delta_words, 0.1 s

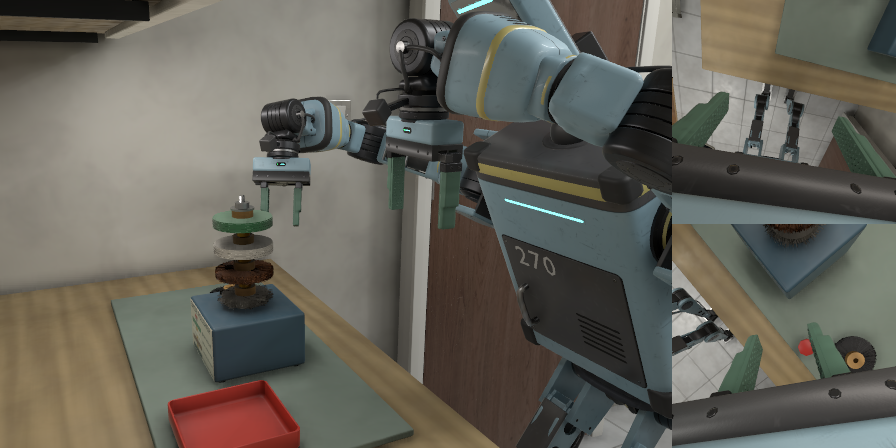R -107 288 1139, -1 92 -38, -100 0 2, 49. L 114 182 780, 0 100 0, -44 0 90, 110. Base. Camera 507, 0 25 97, 100 -1 0

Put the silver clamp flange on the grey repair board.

R right 4 up 35 near 20 tipnear 5 cw 8 L right 0
